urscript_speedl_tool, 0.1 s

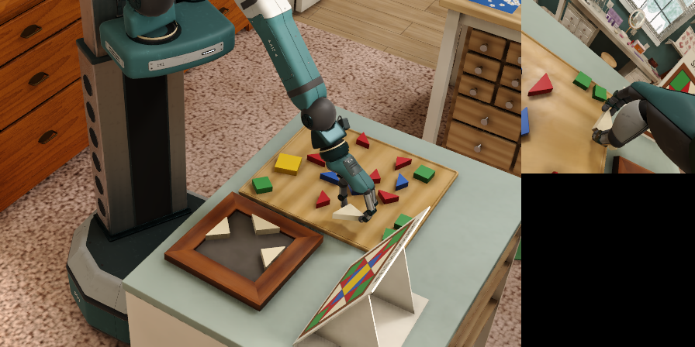R 256 1290 1404, 1 100 -2, 71 -2 -70, 40, tips 15 19 125, 24 73 125, 6 75 125. Base. Camera 1352, 2 65 76, 100 -4 0

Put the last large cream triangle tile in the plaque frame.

speedl(in_tool([-0.244, -0.072, -0.022, 0.00, 0.03, 0.44]), a=5)
rq_move(158)
set_thumb([0.000, -0.014, 0.002])
set_index([0.000, 0.000, 0.000])
set_middle([-0.002, 0.009, 0.002])
set_base([0.000, 0.000, 0.00])
